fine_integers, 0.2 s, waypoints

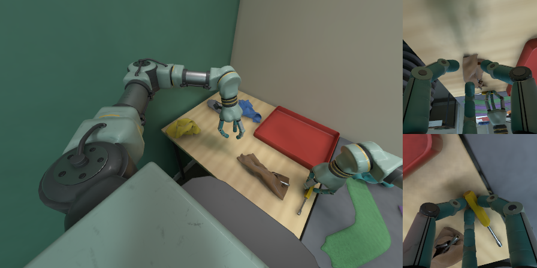R 521 -179 19, 0 -1 -100, -90 -43 0, 17, tips 0 -15 146, 19 11 147, -11 5 146. L 474 186 125, -2 -32 -95, 96 26 -11, 39, tips 0 28 147, 24 -14 146, -24 -14 146. Base. Camera 85 50 591, 49 41 -77, 64 -77 0
52123,-17859,1919,26520,-16742,53,1710,0,-1499,14619,1907,1116,14661,-1140,528,14569,47358,18643,12481,17649,23487,-3978,3944,0,2786,14655,2393,-1367,14639,-2397,-1397,14638,0,0,0

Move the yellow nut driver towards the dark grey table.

52089,-17845,1814,26507,-16773,29,3313,0,-2458,14660,1985,1142,14651,-2203,1277,14654,47357,18651,12486,17652,23485,-3975,3984,0,2783,14660,2473,-1350,14673,-2468,-1427,14672,6,8,0
